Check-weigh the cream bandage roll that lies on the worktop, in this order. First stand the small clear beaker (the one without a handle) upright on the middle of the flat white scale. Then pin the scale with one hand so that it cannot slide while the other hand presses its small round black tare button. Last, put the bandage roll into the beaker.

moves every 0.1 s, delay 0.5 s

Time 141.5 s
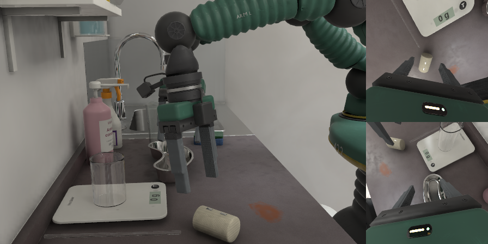C514 R493566461491589455402500519080e575487501 L502569403514598489562500578078e570488417

L502519500
L502524499
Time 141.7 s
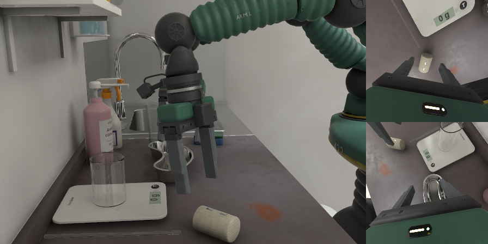C514 R493566461491589455402500519080e575487501 L502569402514598489562500578078e570488417

L502524499
L502522499
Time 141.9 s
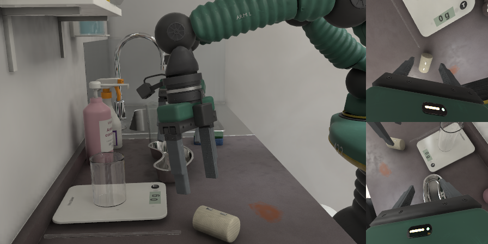C514 R493566461491589455402500519080e575487501 L502570403514598489562500578078e570489417

L502518500
L503513500500500501460
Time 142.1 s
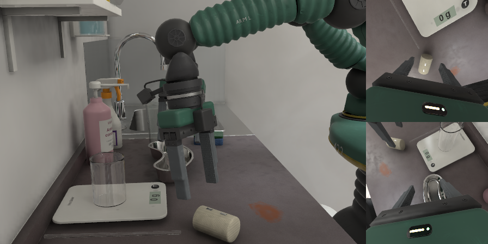C514 R493566461491589455402500519080e575487501 L502574402514598489562500578078e569489417

L502506501
hold
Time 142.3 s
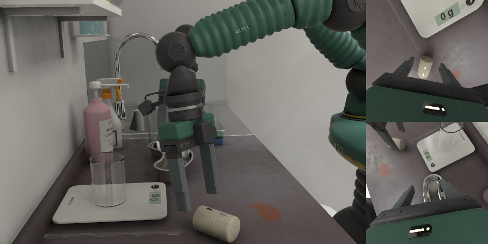C514 R493566461491589455402500519080e575487501 L503580402514598489562500578078e568491417

hold
hold
